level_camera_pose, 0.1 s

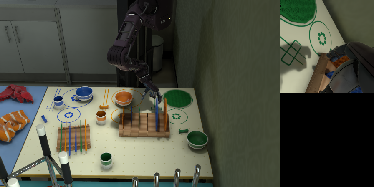R 67 1088 1359, -17 91 -39, 97 8 -24, 81, tips 12 -11 103, 20 89 104, 5 90 106, -9 33 56, -18 33 50. Base. Camera 1177, 0 61 79, 100 -1 0
R517772590483591461597508476081t500500500i500500500m500500500r500500500l500500500 B500500500

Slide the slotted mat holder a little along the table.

R510776588497585447600502497081t500500501l501500499
